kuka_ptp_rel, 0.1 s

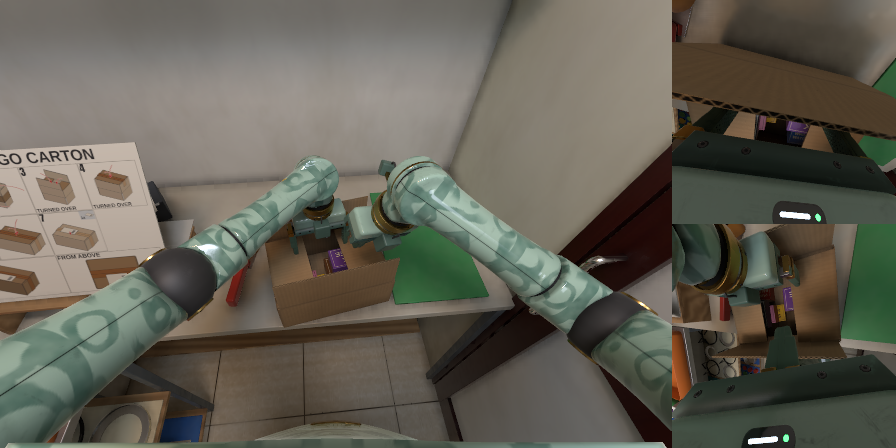R joints 42 23 -52 109 78 -106 -104, 445 -44 225, 27 34 -90, 34 -91 -24, 0. L joints 52 -3 -50 49 69 -108 -93, 521 37 114, 0 0 -100, 26 -97 0, 110. Torso joints 476. Base. Head 0 50. Camera 104 0 688, 64 0 -77, 0 -100 0

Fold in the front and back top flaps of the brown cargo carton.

R: PTP_REL {A1 -1.71, A2 -0.24, A3 -3.13, A4 5.16, A5 -7.14, A6 -2.50, A7 3.73}
L: PTP_REL {A1 -0.03, A2 0.02, A3 0.00, A4 0.08, A5 0.00, A6 -0.04, A7 0.05}
L: GRIP(109.7)
